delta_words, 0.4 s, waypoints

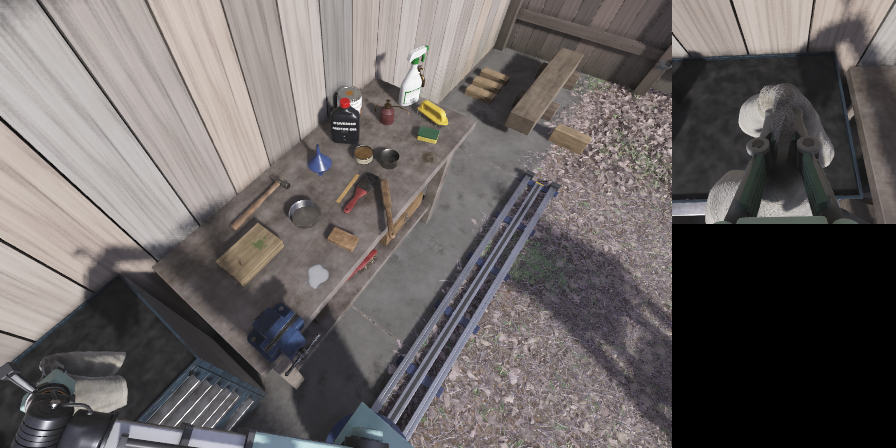R -686 808 132, -62 59 51, 63 0 78, 6. Base. Camera 2174, -3 84 54, 100 4 0

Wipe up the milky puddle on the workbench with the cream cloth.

R cw 1 open 1
